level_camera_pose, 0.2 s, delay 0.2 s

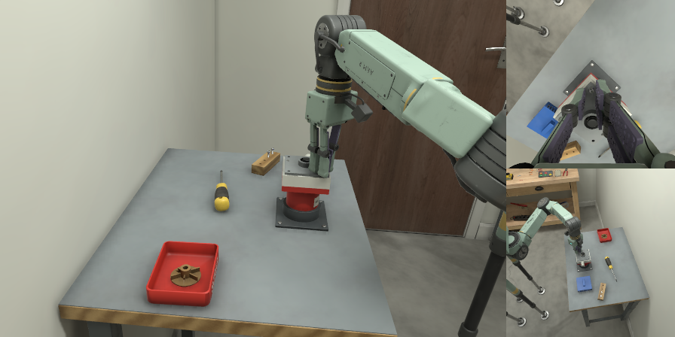R 154 335 736, 0 100 0, -79 0 -62, 15. Base. Camera 473, 2 43 90, 100 -4 0
R538584434500600500421500438015 B500500500

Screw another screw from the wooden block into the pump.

R538580434500600500423500436015
